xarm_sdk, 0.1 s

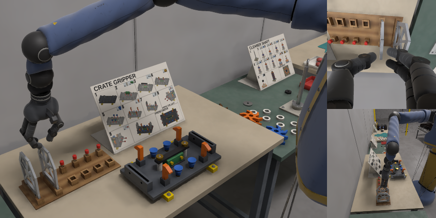R 974 16 219, 20 -8 -98, 50 87 3, 22, tips 0 -23 177, 15 21 178, -15 22 178. Base. Camera 273 826 919, 27 -82 -50, -95 -32 1
arm.set_servo_cartesian([974.3, 15.5, 219.0, 178.5, 12.2, 150.0])
arm.set_gripper_position(125)
arm.move_thumb(0.0, -23.3, 176.6)
arm.move_index(15.2, 21.1, 177.7)
arm.move_middle(-15.2, 21.9, 178.1)
base.move(0.0, 0.0, 0.0)

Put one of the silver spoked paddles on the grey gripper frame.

arm.set_servo_cartesian([974.3, 16.4, 209.7, 178.5, 12.2, 150.0])
arm.move_thumb(0.0, -23.5, 176.6)
arm.move_index(15.2, 21.0, 177.9)
arm.move_middle(-15.2, 21.8, 178.2)
